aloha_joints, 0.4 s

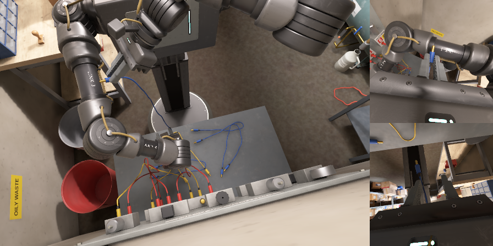R joints 84 0 -124 79 -74 43 154, 356 -99 175, -71 -12 -70, 17 -99 0, 45. L joints 117 2 -64 125 -67 -7 151, 321 -161 619, 20 -76 -61, -97 -26 0, 10. Torso joints 915. Base. Camera 649 -33 1078, -33 4 -94, 22 97 -4
[2.044, 0.028, -1.110, 2.175, -1.161, -0.126, 2.634, 0.09, 1.467, -0.002, -2.157, 1.377, -1.300, 0.750, 2.683, 0.41, 0.915, 0.000, 0.000, 0.000]

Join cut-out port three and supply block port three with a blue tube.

[2.046, 0.030, -1.108, 2.177, -1.162, -0.123, 2.637, 0.00, 1.467, -0.001, -2.157, 1.378, -1.300, 0.749, 2.684, 0.41, 0.915, 0.000, 0.000, 0.000]
